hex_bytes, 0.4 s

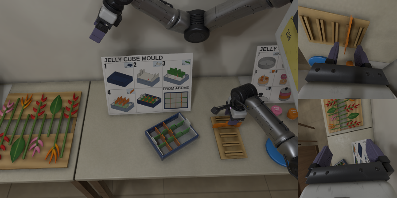R -195 501 673, -60 78 -16, -3 17 99, 94. L 355 859 514, 0 100 0, -4 0 100, 43. Base. Camera 960, -1 81 59, 100 2 0

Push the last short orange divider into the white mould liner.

8008008008008008000008017FB829800800800898800800800
